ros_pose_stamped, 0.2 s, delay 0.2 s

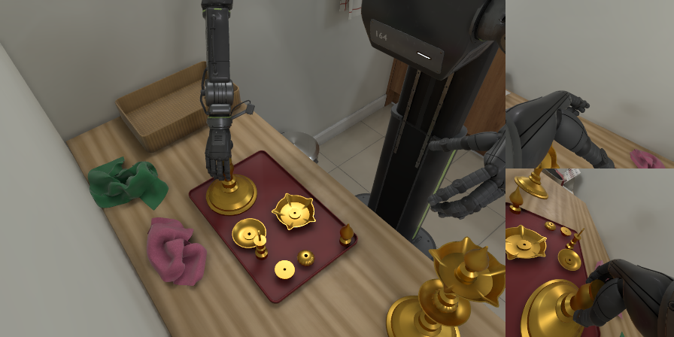R 527 -175 961, 0 0 -100, 67 75 0, 45, tips 12 11 105, 18 68 105, 3 68 106, -11 68 102, -23 70 92. L 445 295 1299, 48 -66 -58, -79 -61 4, 81, tips 13 10 103, 18 -89 104, 3 -89 105, -11 -90 102, -24 -88 86. Base. Camera 815 431 1696, -34 -57 -75, -80 59 -8
right_pose: {position: {x: 0.5273, y: -0.1745, z: 0.9606}, orientation: {x: -0.356, y: -0.935, z: 0.000, w: 0.001}}
right_gripper: {position: 0.0450}
right_thumb: {thumb_x: 0.0122, thumb_y: 0.0106, thumb_z: 0.1048}
right_index: {index_x: 0.0182, index_y: 0.0682, index_z: 0.1055}
right_middle: {middle_x: 0.0028, middle_y: 0.0682, middle_z: 0.1056}
right_ring: {ring_x: -0.0105, ring_y: 0.0683, ring_z: 0.1018}
right_little: {little_x: -0.0233, little_y: 0.0702, little_z: 0.0916}
left_pose: {position: {x: 0.4453, y: 0.2953, z: 1.2994}, orientation: {x: 0.803, y: -0.384, z: 0.402, w: 0.216}}
left_gripper: {position: 0.0806}
left_thumb: {thumb_x: 0.0126, thumb_y: 0.0103, thumb_z: 0.1033}
left_index: {index_x: 0.0178, index_y: -0.0890, index_z: 0.1043}
left_middle: {middle_x: 0.0033, middle_y: -0.0895, middle_z: 0.1053}
left_ring: {ring_x: -0.0106, ring_y: -0.0901, ring_z: 0.1021}
left_little: {little_x: -0.0237, little_y: -0.0879, little_z: 0.0858}
base: {forward: 0.0000, left: 0.0000, turn_left: 0.000}

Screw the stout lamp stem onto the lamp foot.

right_pose: {position: {x: 0.5282, y: -0.1751, z: 0.9602}, orientation: {x: -0.356, y: -0.934, z: -0.001, w: 0.001}}
right_gripper: {position: 0.0449}
right_thumb: {thumb_x: 0.0122, thumb_y: 0.0109, thumb_z: 0.1047}
right_index: {index_x: 0.0182, index_y: 0.0677, index_z: 0.1055}
right_middle: {middle_x: 0.0029, middle_y: 0.0683, middle_z: 0.1056}
right_ring: {ring_x: -0.0105, ring_y: 0.0685, ring_z: 0.1018}
right_little: {little_x: -0.0234, little_y: 0.0707, little_z: 0.0913}
left_pose: {position: {x: 0.4454, y: 0.2948, z: 1.2994}, orientation: {x: 0.802, y: -0.384, z: 0.403, w: 0.216}}
